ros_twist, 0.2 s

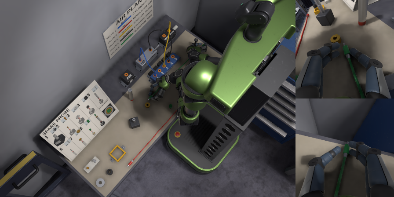R 360 -327 19, -2 -87 -50, -93 -16 32, 19, tips 0 -18 145, 12 18 147, -12 18 147. L 374 174 20, 11 86 -49, 90 -30 -32, 25, tips 0 22 145, 12 -20 147, -12 -20 146. Base. Camera -107 697 1862, 25 -25 -94, -75 -66 -2

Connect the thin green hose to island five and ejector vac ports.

right_twist: {linear: {x: 0.000, y: 0.000, z: 0.000}, angular: {x: 0.00, y: 0.00, z: 0.00}}
right_gripper: {position: 0.024}
right_thumb: {thumb_x: 0.000, thumb_y: 0.000, thumb_z: 0.000}
right_index: {index_x: 0.000, index_y: 0.000, index_z: 0.000}
right_middle: {middle_x: 0.000, middle_y: 0.000, middle_z: 0.000}
left_twist: {linear: {x: 0.000, y: 0.000, z: 0.000}, angular: {x: 0.00, y: 0.00, z: 0.00}}
left_gripper: {position: 0.025}
left_thumb: {thumb_x: 0.000, thumb_y: 0.000, thumb_z: 0.000}
left_index: {index_x: 0.000, index_y: 0.000, index_z: 0.000}
left_middle: {middle_x: 0.000, middle_y: 0.000, middle_z: 0.000}
cmd_vel: {linear: {x: 0.000, y: 0.000}, angular: {z: 0.00}}
